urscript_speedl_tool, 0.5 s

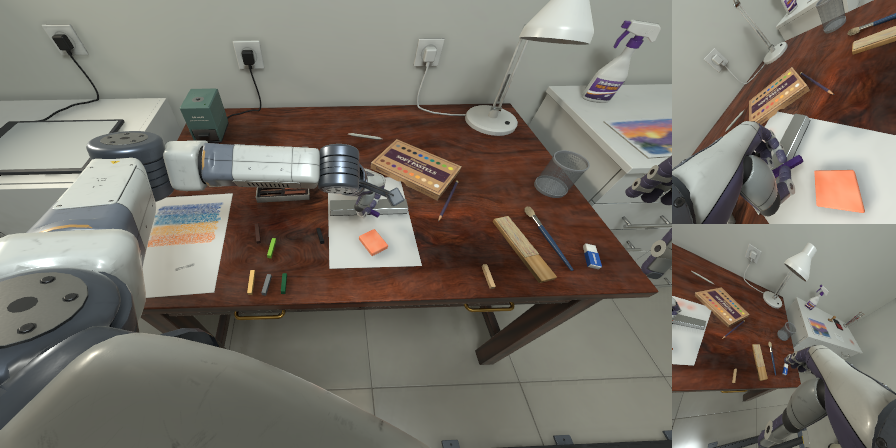R 337 244 196, 0 100 0, 47 0 88, 96, tips 15 -12 123, 21 106 124, 4 106 125, -13 107 122, -28 104 102. L 79 520 461, 2 100 1, -55 2 -83, 0, tips 18 -35 106, 19 -55 108, 6 -44 67, -10 -41 59, -22 -40 54. Base. Camera 1325, 0 78 63, 100 0 0

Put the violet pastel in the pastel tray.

speedl(in_tool([0.000, 0.000, 0.000, 0.00, 0.00, 0.00]), a=5) # right
rq_move(0) # right
set_thumb([0.000, 0.000, 0.000]) # right
set_index([0.000, 0.000, 0.000]) # right
set_middle([0.000, 0.000, 0.000]) # right
set_ring([0.000, 0.000, 0.000]) # right
set_little([0.000, 0.000, 0.000]) # right
speedl(in_tool([-0.295, -0.021, -0.002, 0.00, 0.00, -0.88]), a=5) # left
rq_move(255) # left
set_thumb([0.000, 0.000, 0.000]) # left
set_index([0.000, 0.000, 0.000]) # left
set_middle([0.000, 0.000, 0.000]) # left
set_ring([0.000, 0.000, 0.000]) # left
set_little([0.000, 0.000, 0.000]) # left
set_base([0.000, 0.000, 0.000])
